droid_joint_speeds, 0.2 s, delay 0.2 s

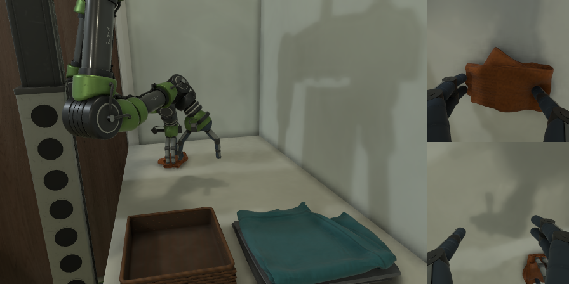R joints -41 -23 122 -36 -83 -115, 321 -96 121, 0 0 -100, -91 42 0, 112, tips 0 -65 145, 12 64 147, -12 64 147. L joints -21 -25 110 -34 -84 -89, 301 187 30, -4 -9 -100, 41 91 -10, 110, tips 0 67 145, 12 -61 147, -12 -60 147. Torso joints 723. Base. Camera -12 -1067 469, 35 89 -28, 93 -38 -3

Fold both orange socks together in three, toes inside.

[0.00, 0.00, 0.00, 0.00, 0.00, 0.00, 0.11, 0.000, 0.000, 0.000, 0.000, 0.000, 0.000, 0.000, 0.000, 0.000, -0.08, -0.01, 0.00, -0.01, -0.04, 0.07, 0.05, 0.000, 0.010, -0.001, 0.000, -0.012, 0.000, 0.000, -0.012, 0.000, 0.000, 0.000, 0.000, 0.00]
